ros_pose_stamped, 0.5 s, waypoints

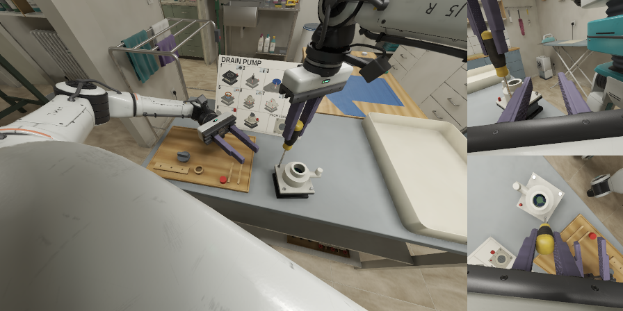R 479 65 231, 0 0 -100, -82 58 0, 29. L 400 156 164, -26 -96 -5, -96 26 0, 50. Base. Head 32 52. Camera 132 39 527, 52 32 -79, 53 -85 0
right_pose: {position: {x: 0.4786, y: 0.0648, z: 0.2311}, orientation: {x: 0.459, y: -0.889, z: 0.000, w: 0.001}}
right_gripper: {position: 0.0286}
left_pose: {position: {x: 0.3997, y: 0.1561, z: 0.1640}, orientation: {x: 0.440, y: -0.577, z: 0.418, w: 0.547}}
left_gripper: {position: 0.0498}
base: {forward: 0.0000, left: 0.0000, turn_left: 0.000}
head: {pan: 0.558, tilt: 0.914}

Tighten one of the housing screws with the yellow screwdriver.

right_pose: {position: {x: 0.4777, y: 0.0648, z: 0.2231}, orientation: {x: -0.028, y: -1.000, z: -0.002, w: 0.000}}
right_gripper: {position: 0.0187}
left_pose: {position: {x: 0.4006, y: 0.1562, z: 0.1637}, orientation: {x: 0.440, y: -0.577, z: 0.417, w: 0.547}}
